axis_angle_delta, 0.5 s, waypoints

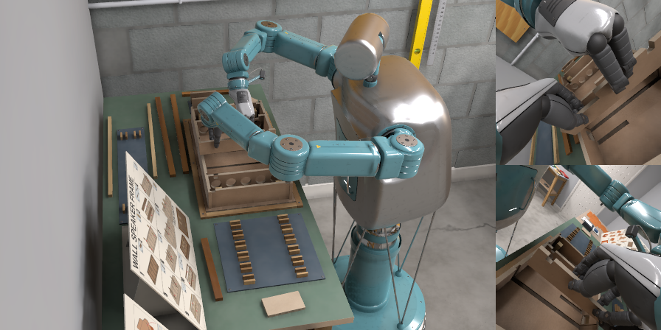R 440 -107 137, 1 6 -100, 2 100 7, 3, tips 15 37 124, 21 54 125, 3 55 126. L 535 -109 117, -1 -2 -100, 0 100 -2, 3, tips 15 -39 125, 21 -56 126, 5 -57 125. Base. Camera 732 1405 1197, -15 -78 -61, -98 19 1

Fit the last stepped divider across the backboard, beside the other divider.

right position: -0.6 0.1 0.6; rotation: -1.00 0.07 0.06 9.5; gripper: 0.0; thumb: 0.4 3.5 -1.8; index: -0.2 -2.1 -1.1; middle: 0.1 -1.1 -0.5
left position: -0.6 -0.3 0.6; rotation: -1.00 0.07 0.02 9.4; gripper: 0.0; thumb: 0.5 -3.7 -2.0; index: -0.2 2.5 -1.3; middle: 0.0 1.2 -0.6
base: 0.0 0.0 0.0
